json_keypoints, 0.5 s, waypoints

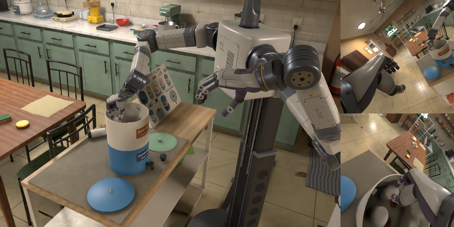R 567 -169 1091, 0 1 -100, 78 -63 0, 12, tips 13 28 124, 15 66 125, 6 44 68, -10 41 61, -22 40 55. L 392 428 1433, 30 -28 -91, -66 63 -41, 50, tips 15 -14 125, 21 -79 125, 4 -79 125, -13 -80 121, -27 -82 110. Base. Camera 718 1021 1776, -29 -82 -49, -95 31 3
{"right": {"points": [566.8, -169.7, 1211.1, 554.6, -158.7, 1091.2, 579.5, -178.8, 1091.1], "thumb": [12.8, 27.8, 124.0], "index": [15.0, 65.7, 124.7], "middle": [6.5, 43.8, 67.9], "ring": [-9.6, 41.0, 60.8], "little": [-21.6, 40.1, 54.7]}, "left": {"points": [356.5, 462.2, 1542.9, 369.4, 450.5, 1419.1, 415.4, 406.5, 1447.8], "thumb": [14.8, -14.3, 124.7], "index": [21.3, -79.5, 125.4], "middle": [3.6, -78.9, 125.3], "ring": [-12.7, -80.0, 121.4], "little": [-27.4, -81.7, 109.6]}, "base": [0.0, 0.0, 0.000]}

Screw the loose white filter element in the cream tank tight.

{"right": {"points": [566.6, -168.0, 1206.0, 569.7, -158.2, 1086.0, 564.5, -177.5, 1086.0], "thumb": [17.1, 34.8, 123.0], "index": [15.8, 59.3, 123.3], "middle": [6.5, 43.8, 69.2], "ring": [-9.6, 40.8, 61.1], "little": [-20.6, 40.2, 55.7]}, "left": {"points": [358.5, 462.2, 1542.5, 371.3, 450.4, 1418.8, 417.4, 406.4, 1447.4], "thumb": [14.7, -14.4, 124.7], "index": [21.3, -79.4, 125.4], "middle": [3.7, -78.6, 125.3], "ring": [-12.6, -80.0, 121.6], "little": [-27.5, -81.8, 109.5]}, "base": [-0.2, 0.0, 0.000]}
